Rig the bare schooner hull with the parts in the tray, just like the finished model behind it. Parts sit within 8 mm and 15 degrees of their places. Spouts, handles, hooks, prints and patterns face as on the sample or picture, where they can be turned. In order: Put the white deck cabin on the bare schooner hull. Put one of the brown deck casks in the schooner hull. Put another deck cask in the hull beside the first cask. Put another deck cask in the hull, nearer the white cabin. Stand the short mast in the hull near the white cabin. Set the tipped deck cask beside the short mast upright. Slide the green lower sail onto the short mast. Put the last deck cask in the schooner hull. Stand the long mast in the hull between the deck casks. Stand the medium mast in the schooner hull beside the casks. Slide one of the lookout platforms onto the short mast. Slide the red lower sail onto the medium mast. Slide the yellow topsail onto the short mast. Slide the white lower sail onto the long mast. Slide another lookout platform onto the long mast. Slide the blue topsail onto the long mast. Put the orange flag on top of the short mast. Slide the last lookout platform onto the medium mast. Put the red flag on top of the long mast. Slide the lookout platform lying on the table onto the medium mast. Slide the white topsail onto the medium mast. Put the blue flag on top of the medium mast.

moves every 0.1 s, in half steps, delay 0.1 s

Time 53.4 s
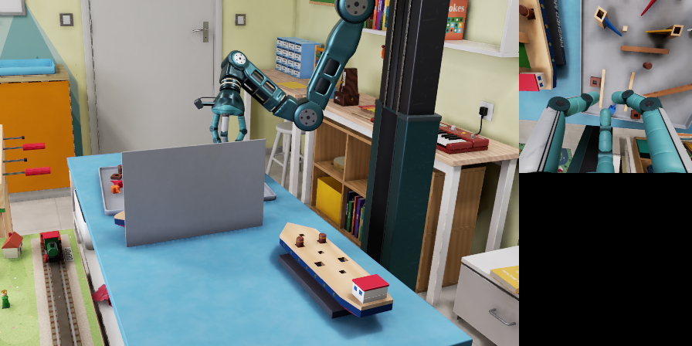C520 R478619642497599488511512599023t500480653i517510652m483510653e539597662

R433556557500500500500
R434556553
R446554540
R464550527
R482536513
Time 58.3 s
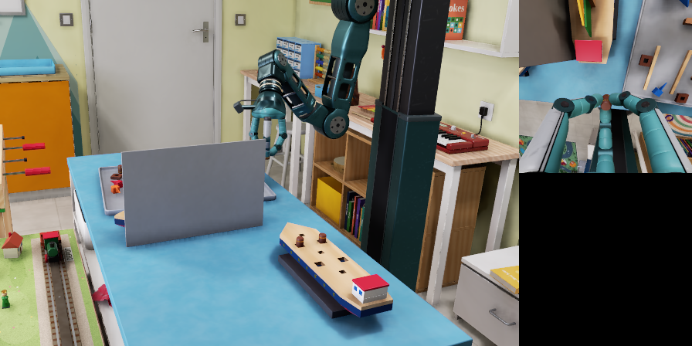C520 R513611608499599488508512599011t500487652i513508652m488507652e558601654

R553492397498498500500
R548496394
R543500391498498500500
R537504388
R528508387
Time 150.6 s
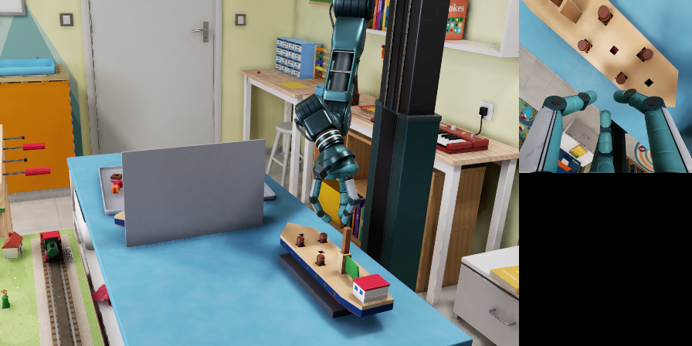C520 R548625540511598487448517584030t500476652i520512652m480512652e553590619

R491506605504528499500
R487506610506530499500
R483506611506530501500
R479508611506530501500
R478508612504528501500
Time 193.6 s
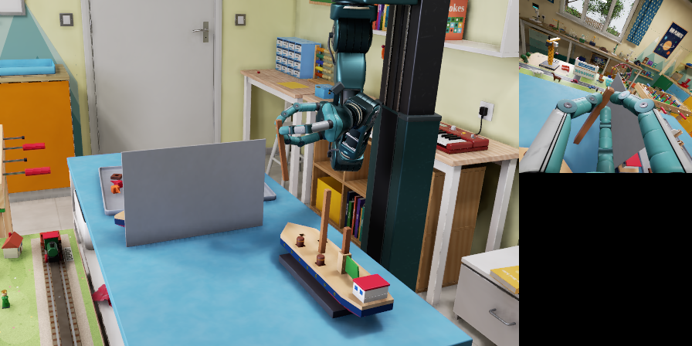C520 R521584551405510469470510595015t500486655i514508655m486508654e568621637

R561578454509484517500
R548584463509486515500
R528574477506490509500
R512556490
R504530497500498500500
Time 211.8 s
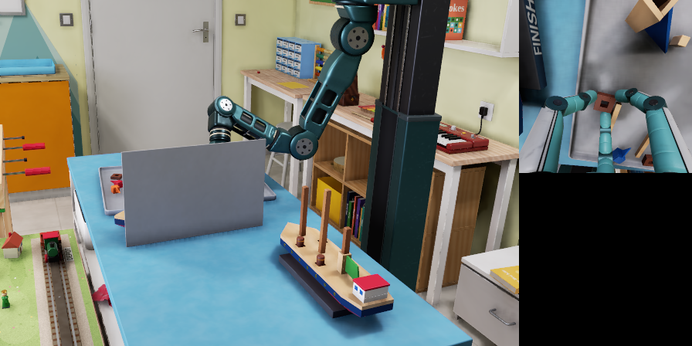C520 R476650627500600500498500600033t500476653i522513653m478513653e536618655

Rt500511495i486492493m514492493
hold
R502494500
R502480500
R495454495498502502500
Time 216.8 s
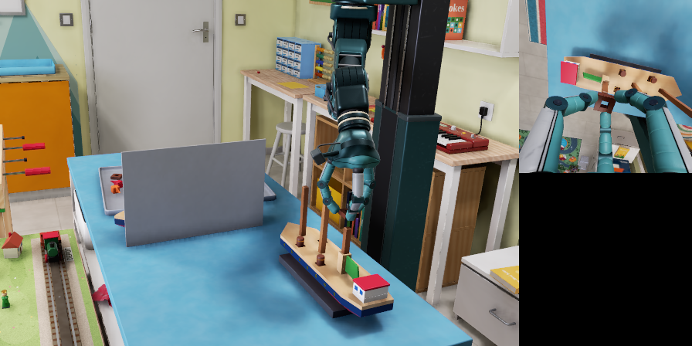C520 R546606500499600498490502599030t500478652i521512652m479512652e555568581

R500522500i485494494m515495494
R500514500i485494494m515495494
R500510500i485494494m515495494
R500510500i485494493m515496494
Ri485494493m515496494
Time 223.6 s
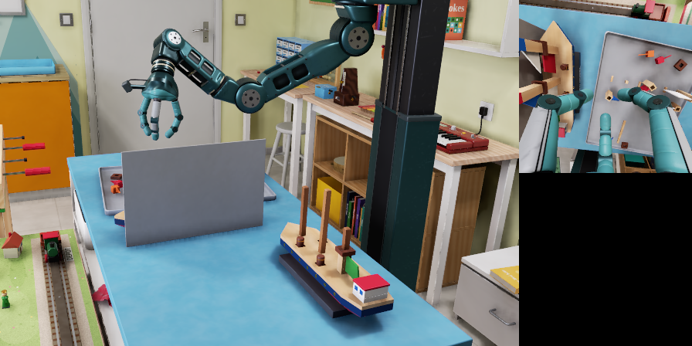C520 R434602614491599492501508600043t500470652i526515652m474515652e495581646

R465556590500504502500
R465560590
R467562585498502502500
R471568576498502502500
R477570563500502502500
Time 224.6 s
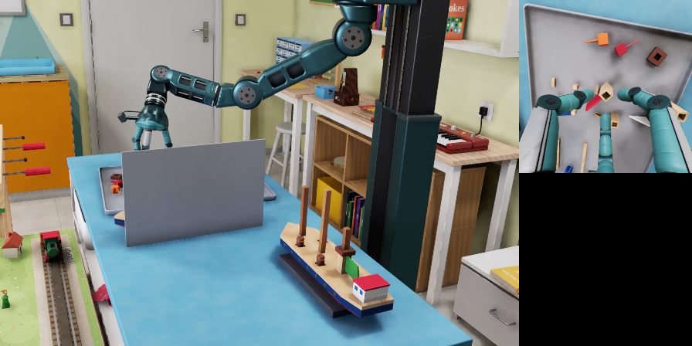C520 R422632647489599491504510599043t500470652i526515652m474515652e495583665

hold
hold
R502514498t500501500i499499500m501499500
R502528498t500504500i496498500m504498500
R502538498
R500536500t500504500i496498500m504498500
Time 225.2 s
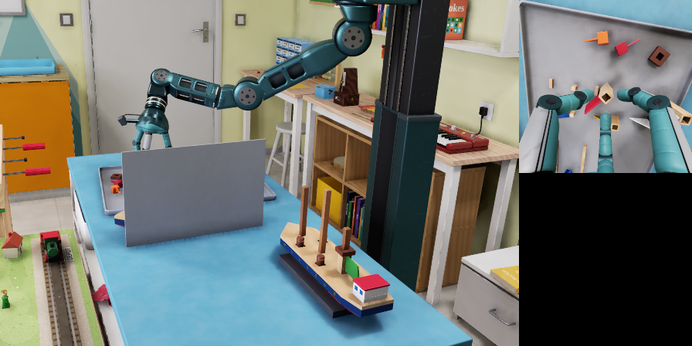C520 R422634647489599491505509599040t500472652i525514652m476514652e495583665

R500528500t500501500
R500518500t500504499i494496498m506496498
R500508500t500500501i499500500m501500500
Rt500504499i495497498m505497498
Rt500500501i502501501m498501501
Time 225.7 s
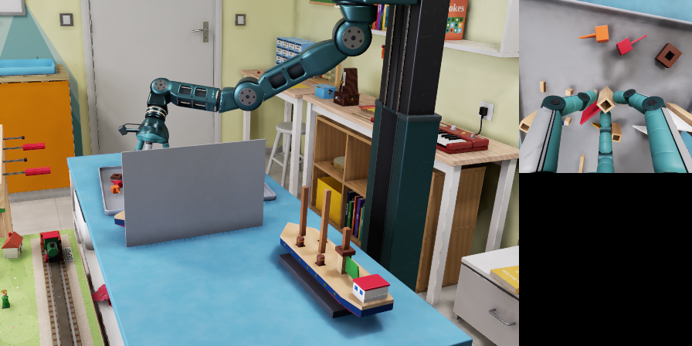C520 R422641647489599491504509599028t500476652i519511651m481511651e495584665

hold
Rt500501501i500500502m499500502
Rt500505500i497498501m503498501
Rt500505500
Rt500505500i495497500m505497500
Rt500505500i495497500m503499500
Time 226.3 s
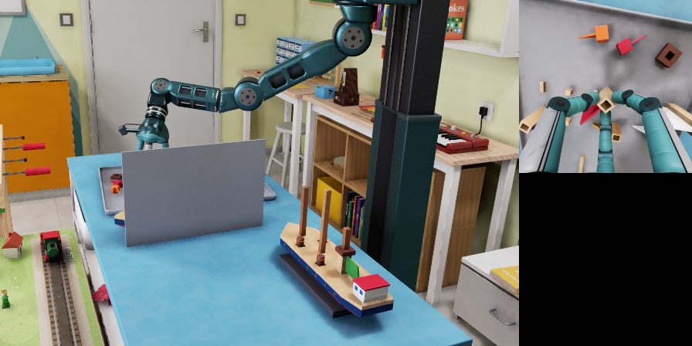C520 R422641647489599491504509599022t500481653i517510653m483510653e495584665

Rt500503499i496498498m504498498
Rt500506496i491495494m510494494
Rt500510494i486492491m515491491
hold
Ri487493493
hold
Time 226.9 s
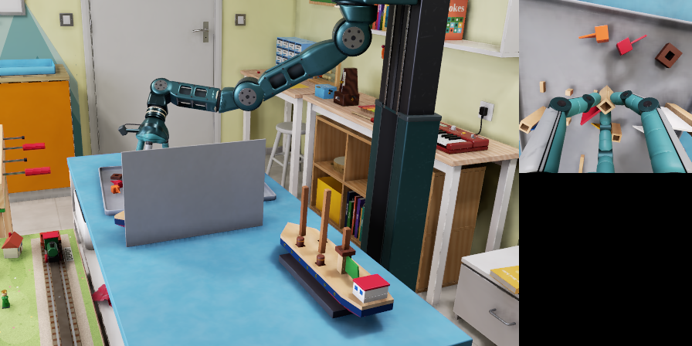C520 R422641647489599491504509599018t500483652i515509652m484509652e495584665

hold
R500496500
R500484500e502486500
R500468500e502468500
R500452500e500456500
R502446500e500458500
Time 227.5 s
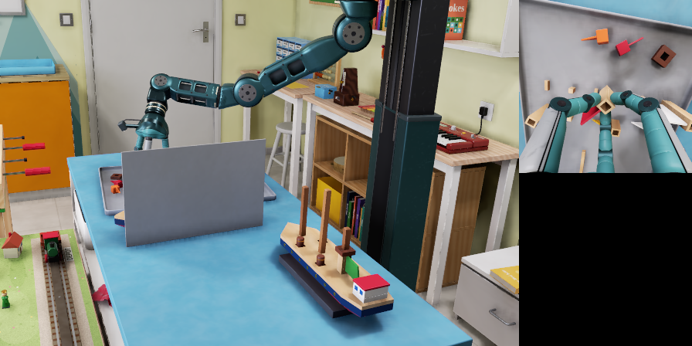C520 R422636647489599491505509599018t500483652i515509652m484509652e495581665

R502450500e500460500
R500456500e500458500
R500462500e500458500
R500460500e500458500
R500460500e500458500
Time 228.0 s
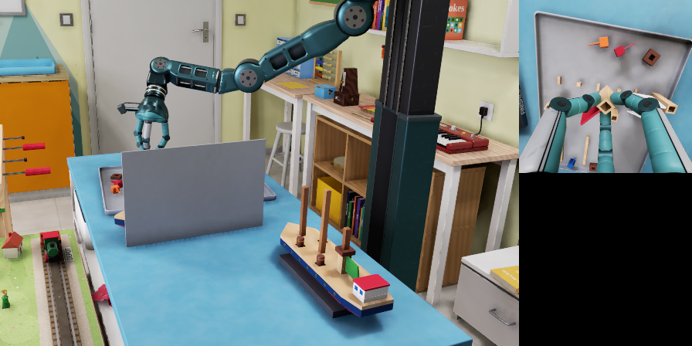C520 R422623647489599491504509599018t500483652i515509652m484509652e495568665

R500464500e500458500
R500478500e500464500
hold
hold
hold
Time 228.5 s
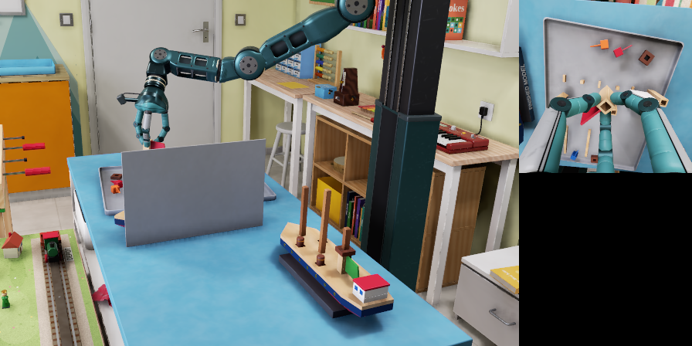C520 R422618647489599491504509599018t500483652i515509652m484509652e495561665

Ri487494494
hold
R500494500502498502500
R500490498503496506500
R498482490508488513500
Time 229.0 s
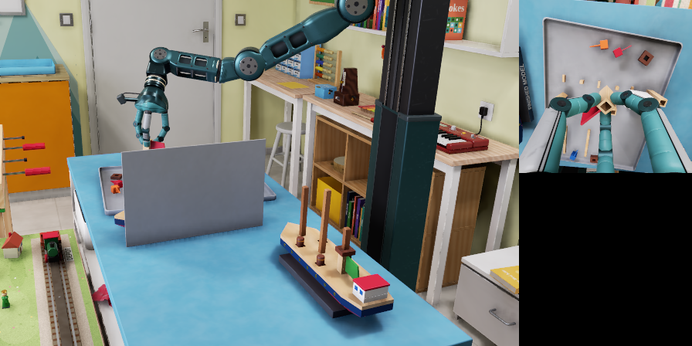C520 R422617647488599492504509600019t500483652i515509652m484509652e495561665

R496476480512476524500i487494494m515491492
R488468470519464537500i487494494
R481466461521454549500i487494494
R477462451524448553500i487494494
R480460447524446553500i487494494
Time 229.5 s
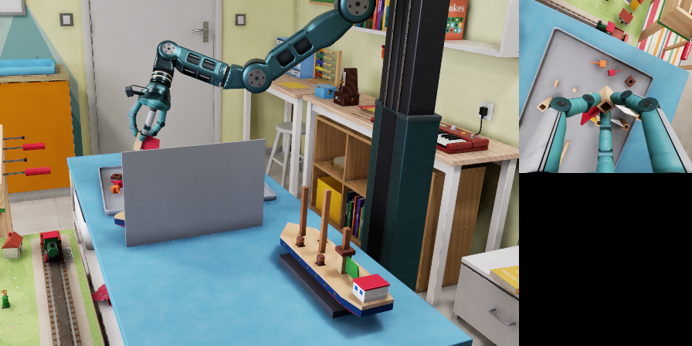C520 R418610640460592498475491596019t500483652i515509652m484509652e501569660

R489458437525442550500i487494494
R496456432525442548500i487494493
R506456422527440546500i487494493
R513458416526438544500i487494493
R522458409526436544500i487494494m514491492
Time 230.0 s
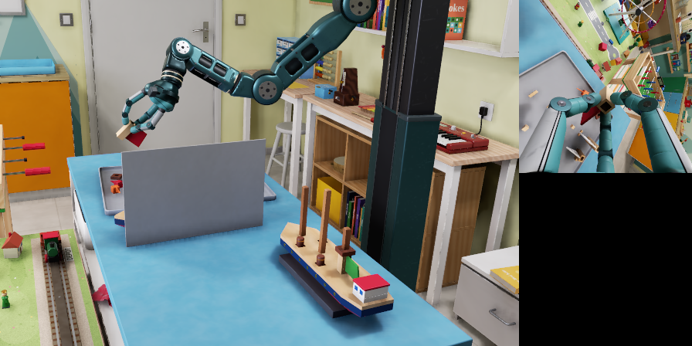C520 R416598622428568486443453568018t500483652i515509652m484509652e507576652

R530460405526436542500i487495494m514491492
R541462403528436540500i487495494m515491492
R549464402528436540500i487495493
R557466400528434540500i487495493
R563470401527434538500i487495494
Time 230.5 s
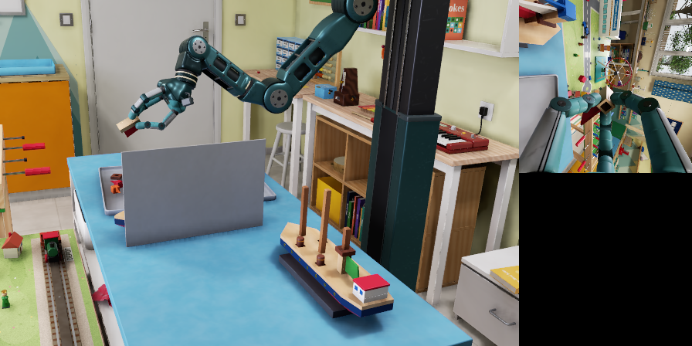C520 R426588596423546456442420517018t500483652i515509652m484509652e513580643

R572472402525434538500i487495494
R578474405525432538500i487495494
R585476407525432538500i487495494
R588480411525434538500i487495494
R593484416525434538500i487495494m515491491
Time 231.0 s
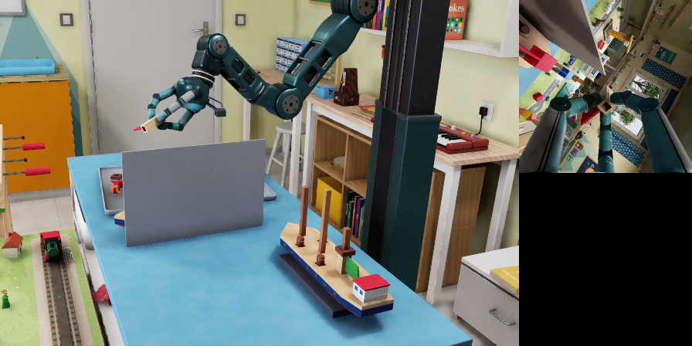C520 R448581568448537423482407467018t500483652i515509652m484509652e521582633

R596486422526434540500i487495494m515491491
R599488427526432540500i487495494
R600492433526434540500i487495494m514491492
R601494441526434540500i487495494m514491492
R600498447526434540500i487495494m514491492
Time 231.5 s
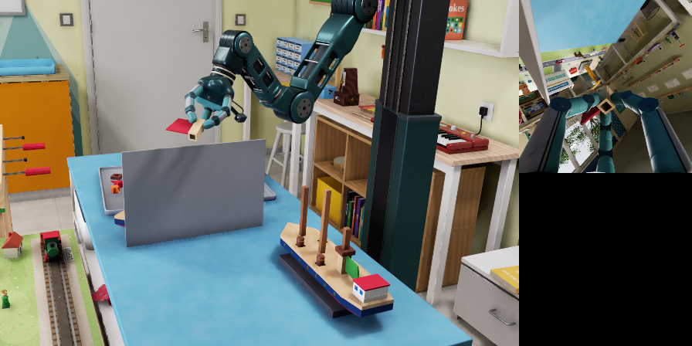C520 R475578550484545412538421453018t500483652i515509652m484509652e528583625

R597500454526436540500i487495494m514491492
R596504458526436542500i487495494m514491492
R593506465526436542500i487495494m514491492
R590506471528436542500i487495494m514491492
R583508477528436544500i487495494m514491492
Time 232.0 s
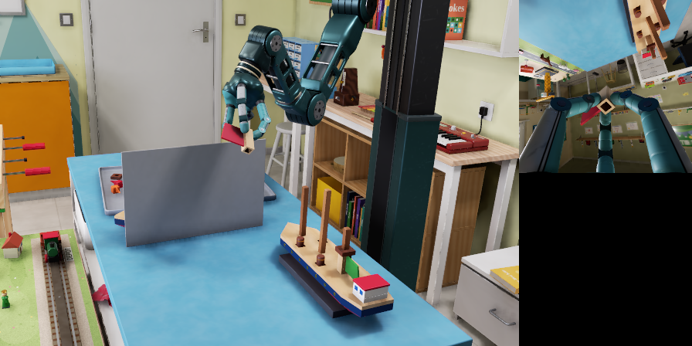C520 R500580540512565425585454474018t500483652i515509652m484509652e535582616

R578510482530438543500i487495494m514491492
R573510487532440543500i487495494m515491492
R570510491532440543500i487495494
R562510495534440543500i487495494
R555510500538442542500t499509496i487495494
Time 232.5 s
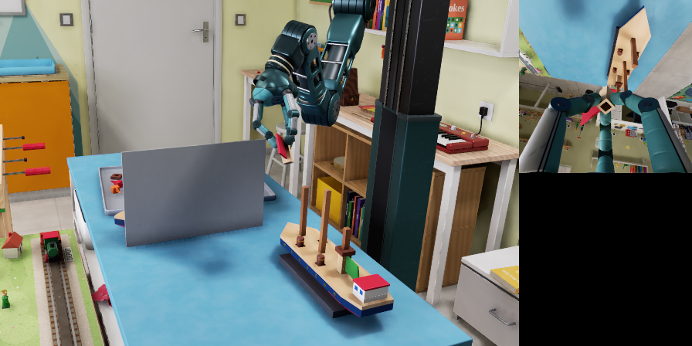C520 R517583537516586452599489513018t500483652i515509652m484509652e543580609

R547506502540442540500t499509496i487495494
R543504504542444539500t499509496i487495494
R538506505542448539500t499509496i487496494
R535508502542456539500t499509496i487496494
R523512502532470531500t499509496i487496494m515491491
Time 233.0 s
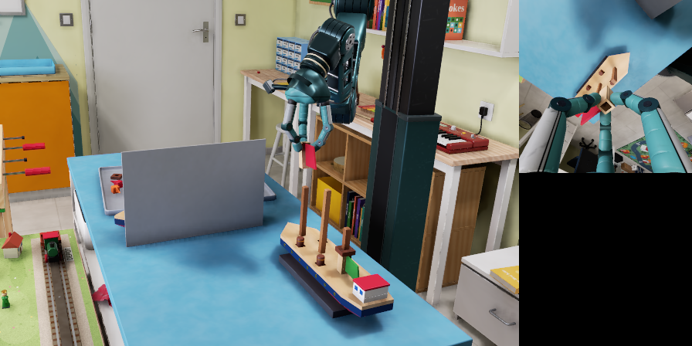C520 R528585539497599490581508558018t500483652i515509652m484509652e553576601

R509514504519484517500t499509496i487496494m515491491
R499514506t499509496i487496494m515491491
Rt499509496i487496494
Rt499509496i487496494
R500498500500500500500t499509496i487496494
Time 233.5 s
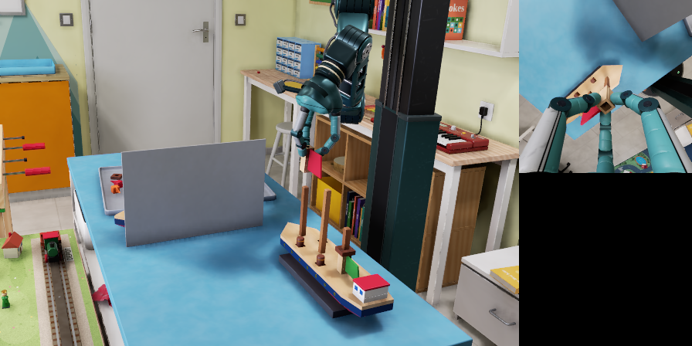C520 R530588540486599502573509567018t500483652i515509652m484509652e558576600

Rt499509496i487496494
Rt499509496i487496494
Rt499509496i487496494
R498504500t499509496i487496494m515491491
R498518500497502494500t499509496i487496494m515491491
R496532503496502491500t499509496i487496494m515491491
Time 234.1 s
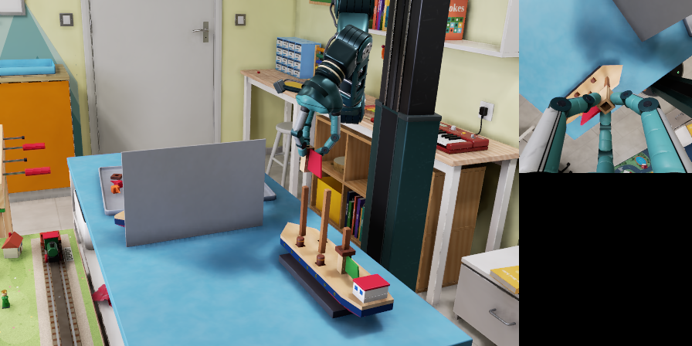C520 R530588540486599502573509568018t500483652i515509652m484509652e558576600

R496538503497502492500t499509496i487496494
R498536500497500496500t499509496i487496494
R500528500t499509496i487496494
R502516500t499509496i487496494
R502512500t499509496i487496494m515490491
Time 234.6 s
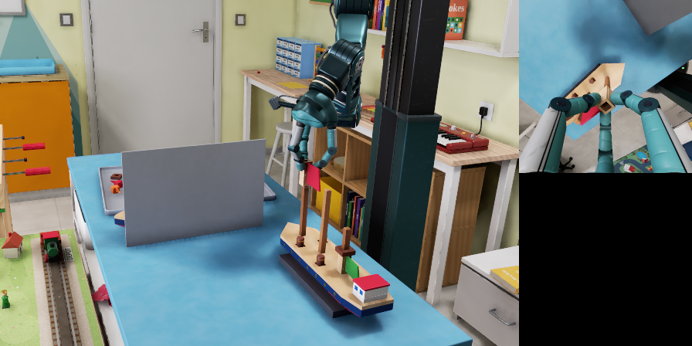C520 R529596540491600500574507567018t500483652i515509652m484509652e557580604

R500510500t499509496i487496494m515490491
Rt499509496i487496494m515490491
R498502502t499509496i487496494m515490491
Rt499509496i487496494m515490491
R500500500t499509496i487496494m515490491
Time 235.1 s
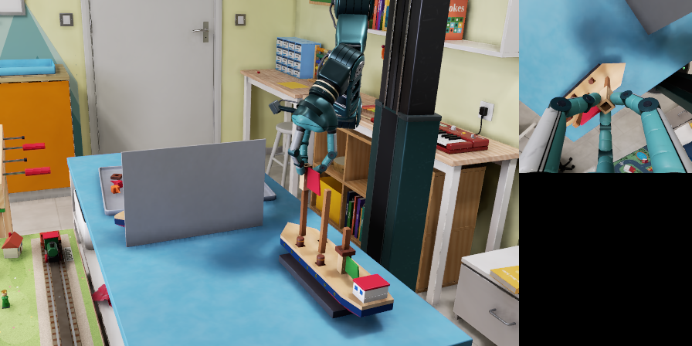C520 R529598540491600500574507567018t500483652i515509652m484509652e558581605

R500506500t499509496i487496494m515490491
R500536500t499509496i487496494m515490491
R500570500t499509496i487496494m515490491
R500586500t499509496i487496494m515490491
R500588500t499509496i487496494m515490491
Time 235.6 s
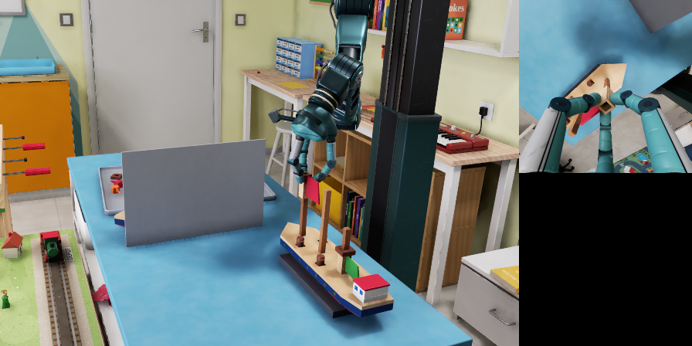C520 R529605540491600500574507567018t500483652i515509652m484509652e558583608

R500588502t499509496i487496494m515490491
R500580502t499509496i487496494m515490491
R500554500t499508496i487496494m515490491
R500526500t499508496i487496494m515490491
R500508500t499509496i487496494m515490491
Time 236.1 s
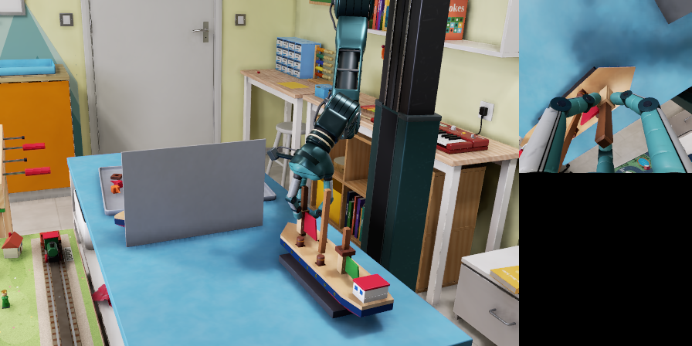C520 R529626540491600500574507567018t500483652i515509652m484509652e559588614

Ri487497495m515490492
Ri487497495m515490492
Rt499509496i487497494m515490491
Rt499506497i491497496m511493494
Rt500502499i497499499m503498498
Rt500499500i501500500m499500500
Rt500499500i501501500
Rt500498500i502501500m499501500
Rt500498500i502501500m498501500
Rt500497500i503502500m497502500
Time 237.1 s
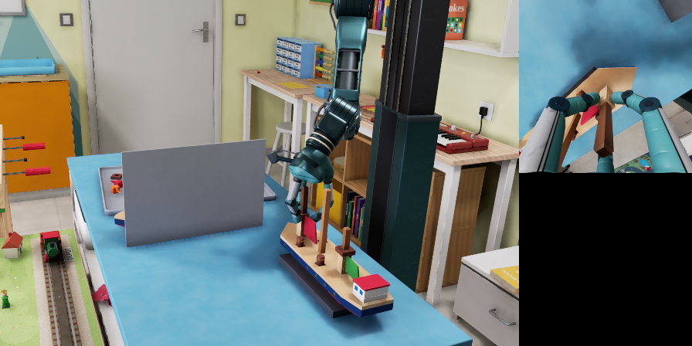C520 R529627540491600500574507567023t500481652i517510652m482510653e559588615

Rt500497500
Ri502501500
Rt500498500
Ri501501500
R500494500
R500482500
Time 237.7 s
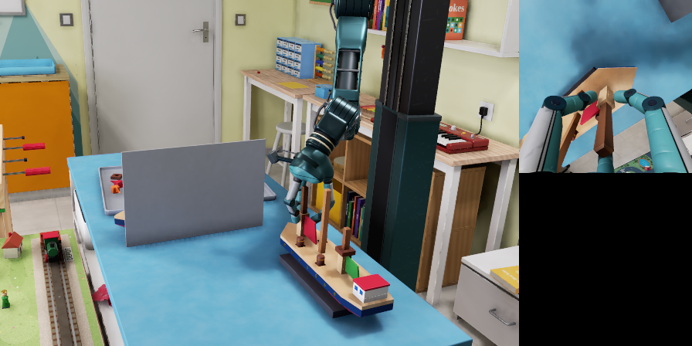C520 R529627540491600500574507567031t500476652i520512652m479512653e559588615

R500462500
R500440500
R500410500
R500392498495506495500
R495404497480520481500
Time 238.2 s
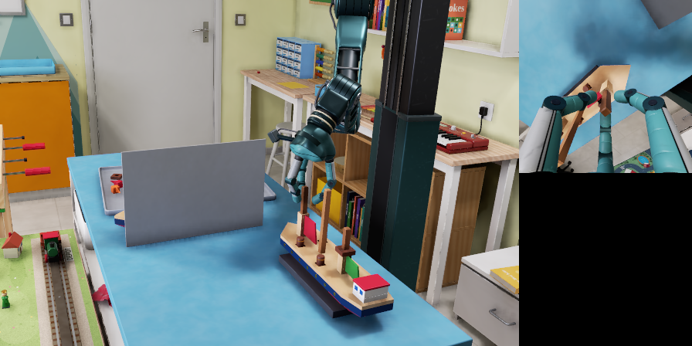C520 R530608540492600498575507566031t500476652i521512652m479512653e558584609

R487430496466534470500
R479454494457546463500
R472464491454552461500
R466466490454554461500
R460466491456556461500
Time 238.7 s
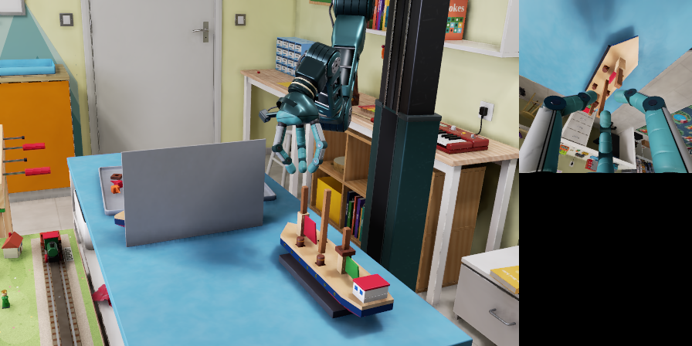C520 R525595537514591461595499530031t500476652i521512652m479512653e551585612

R451466497460556460500
R443464502462556460500
R437462509462558458500
R431464514462560458500
R425464522464560460500
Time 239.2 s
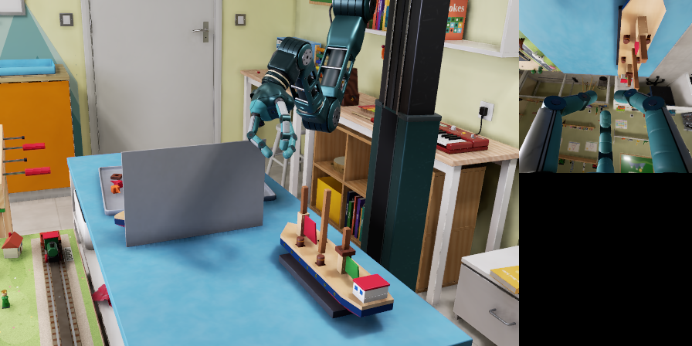C520 R512586537514568428595470490031t500476652i521512652m479512653e545586617

R419468527466560459500
R415472534468560459500
R412478542468560457500
R410482551468562459500
R407486557470562459500
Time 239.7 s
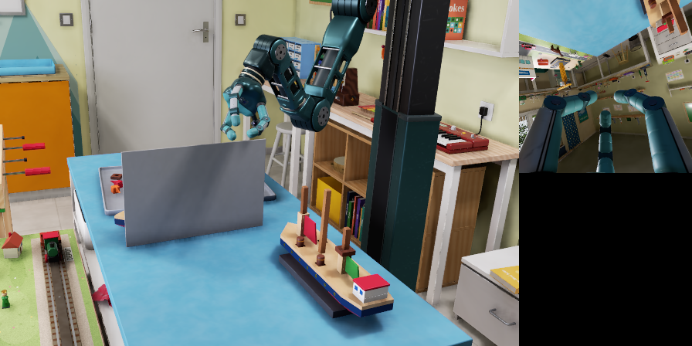C520 R487577546486540409557428459031t500476652i521512652m479512653e537588626

R406492566471562461500
R405498572471562461500
R407504580471564461500
R410508585471566463500
R415514591469566463500
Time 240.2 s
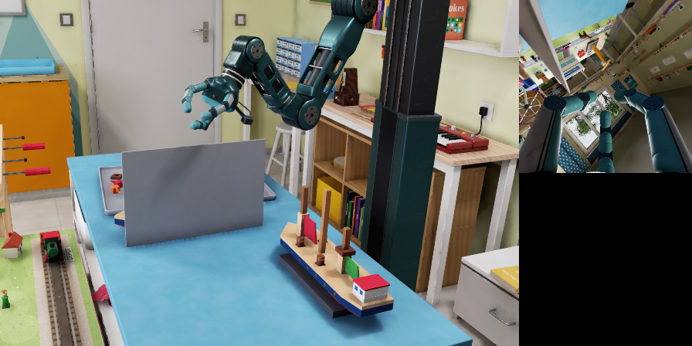C520 R464576563452529417510408462031t500476652i521512652m479512653e532589633

R418518596469566465500
R423522601469564465500
R427526605467564465500
R434532607468566467500
R440534608468566469500
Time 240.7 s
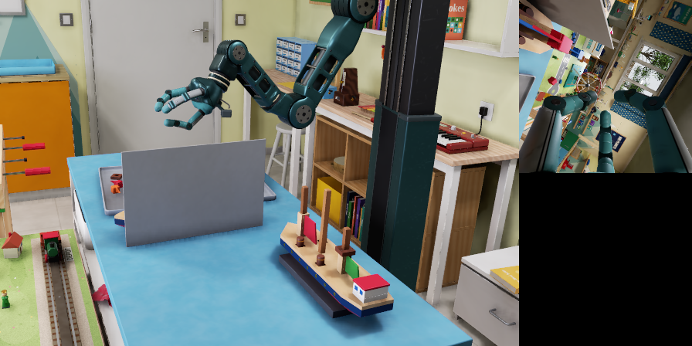C520 R443582590421530447466406497031t500476652i521512652m479512653e529590641

R448538607466566470500
R456540607464566470500
R464544606462566470500
R470546603462566470500
R477550600462564470500
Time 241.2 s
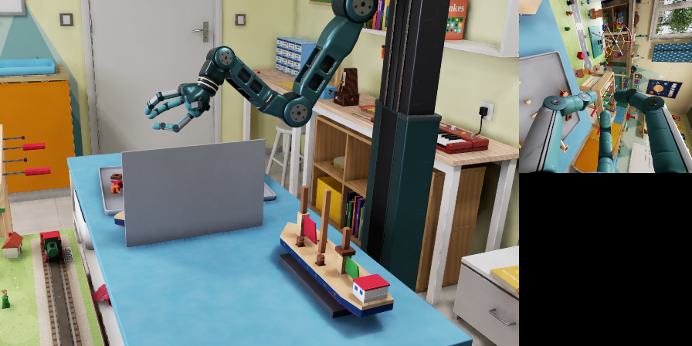C520 R431593619411543486456425549031t500476652i521512652m479512653e528591649

R483550595460564473500
R490554589458564471500
R495554584458562471500
R500556577458562471500
R505556570458562471500
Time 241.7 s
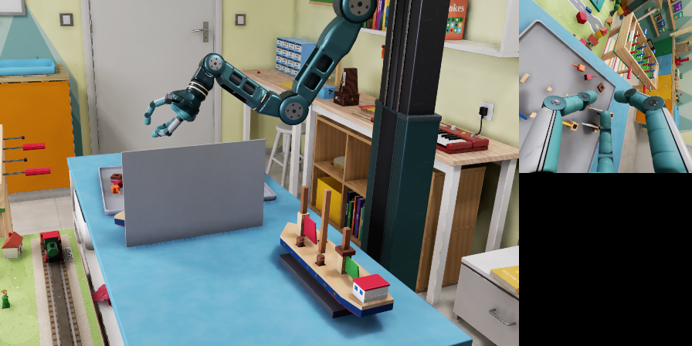C520 R428607643426565514481460590031t500476652i521512652m479512653e527591656

R511556559458560469500
R514556552457558467500
R518556545457558465500
R521554537457558465500
R523552528457556463500
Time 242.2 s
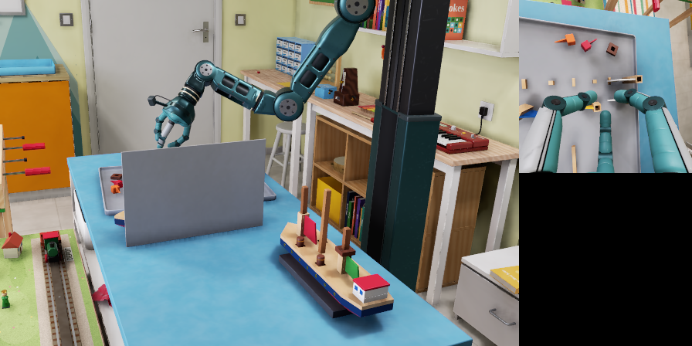C520 R433623657458589516526495596031t500476652i521512652m479512653e525590662

R524552520457554463500
R519550513459548465500
R512548508462540470500
R507536503474526482500
R506524499488512492500
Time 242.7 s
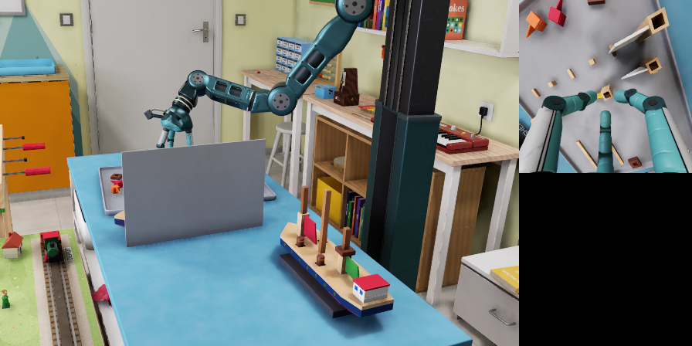C520 R438636661489599492565513575031t500476652i521512652m479512653e521587667

R504510497
hold
hold
hold
R498514500
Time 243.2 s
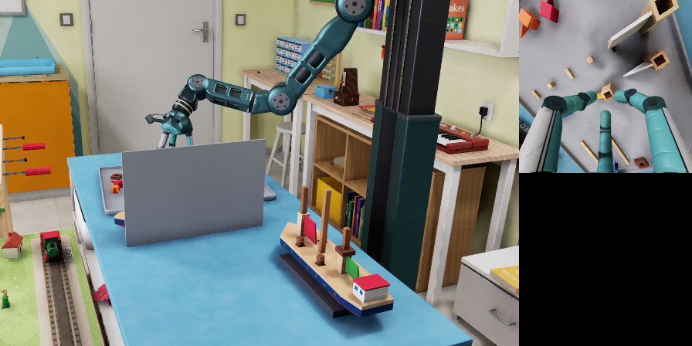C520 R439638660491599490567514573031t500476652i521512652m479512653e521587668

R498530498
R500538498
R500534500
R500528500
R500518500
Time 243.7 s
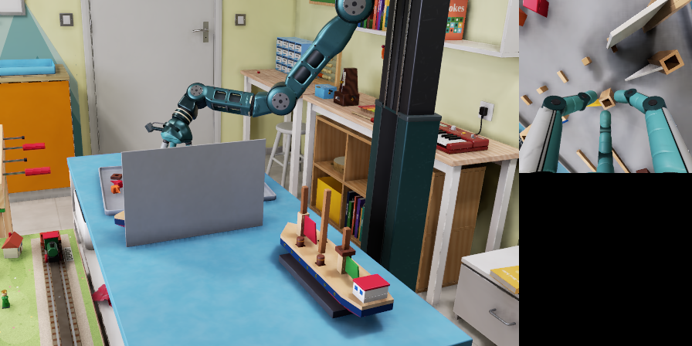C520 R438645660491599490567513573031t500476652i521512652m479512653e521587668

R500508500
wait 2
Rt500502501i498499500m503498500
R500500500t500504501i496498500m505497500
Rt500504500i496498500
Rt500506500i496498500m505497500
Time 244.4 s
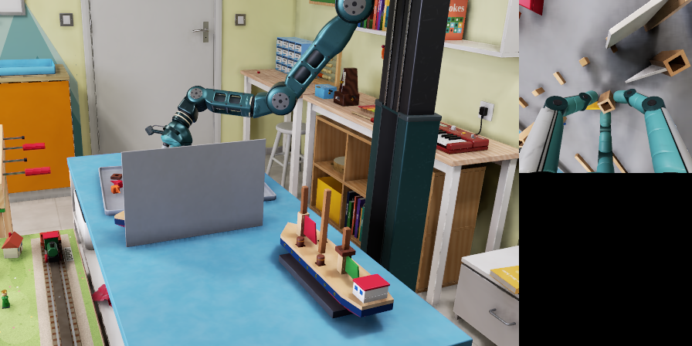C520 R438647660491599490567514573027t500478653i519511652m481511653e521587668

Rt500506500i496498500m505497500
Rt500502499i498499499m503498499
Rt500505497i492496496m508495495
Rt500509495i487493493m513493492
Rt500511495i486492493m514492492
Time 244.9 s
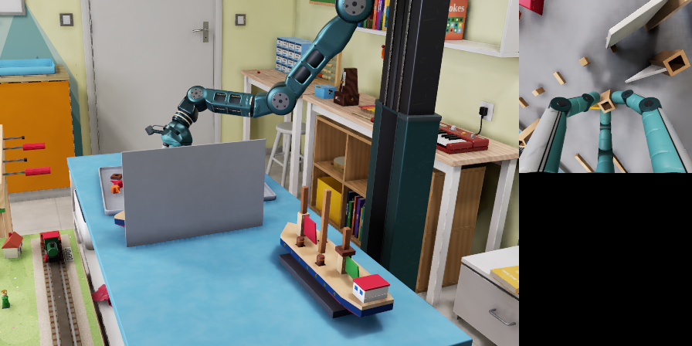C520 R438647660491599490567514573021t500481653i517510653m484509653e521587668

R500494500
R500484500500498500500
R498464500502496502500t500510495
R496444501507492507500
R491430496522480518500
